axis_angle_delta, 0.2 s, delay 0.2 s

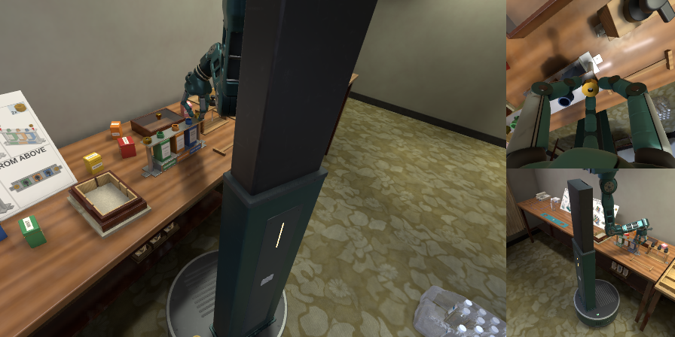R 408 -52 139, 2 -1 -100, -62 -79 -1, 29, tips 0 -25 153, 19 11 152, -18 11 152. Base. Camera -463 367 634, 61 -51 -61, -57 -82 12

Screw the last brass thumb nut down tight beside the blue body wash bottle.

position: 0.1 0.0 0.1; rotation: 0.00 -0.01 1.00 21.3; gripper: 2.4; thumb: 0.0 0.3 -0.1; index: -0.2 -0.1 0.0; middle: 0.2 -0.1 0.0
base: 0.0 0.0 0.0
